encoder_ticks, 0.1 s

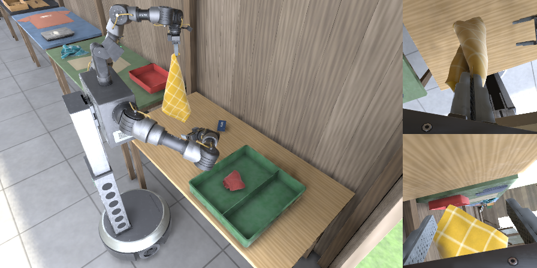R joints 63 51 -90 105 -29 23 47, 451 -126 157, -7 88 -46, -100 -7 0, 90. L joints 154 -5 -137 73 -67 75 -52, 500 85 602, 0 0 -100, -44 -90 0, 2. Torso joints 833. Base. Camera -177 -1219 1252, 41 63 -66, 84 -54 1
2763,2630,1025,3248,1721,2311,2587,90,3800,1988,484,2879,1281,2904,1459,2,833,0,0,2048

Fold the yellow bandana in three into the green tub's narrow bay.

2774,2603,1021,3216,1707,2341,2574,90,3811,1990,471,2893,1326,2909,1392,1,833,0,0,2048
